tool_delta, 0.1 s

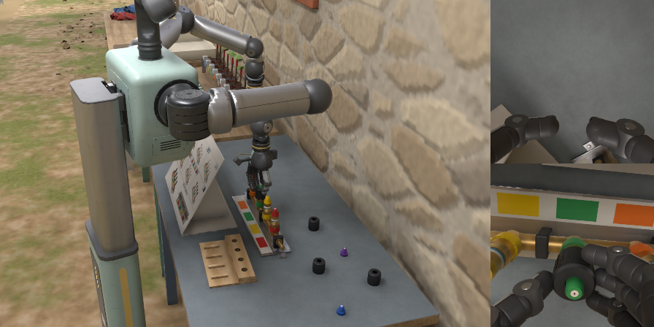R 51 890 1574, 1 100 -1, -41 1 91, 31, tips 0 -24 145, 23 17 146, 0 25 147, -23 18 146. L 37 809 1943, 1 100 0, 91 -1 -41, 20, tips 0 20 129, 23 -102 129, 0 -18 130, -23 -102 129. Base. Camera 1006, 0 45 89, 100 0 0

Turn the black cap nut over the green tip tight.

R501501499499500552485t500505499i500500500m500494499r500500500 L500500499500500500501t500500500i500500500m500500500r500500500 B500500500
